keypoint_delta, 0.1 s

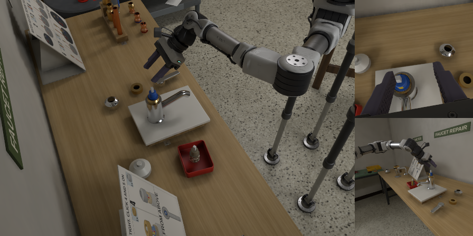R -123 826 871, -68 69 -23, -43 -12 90, 55. Base. Camera 1068, -3 78 63, 100 4 0

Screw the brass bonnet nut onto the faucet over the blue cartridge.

R451491538559543519526529508 B500500500
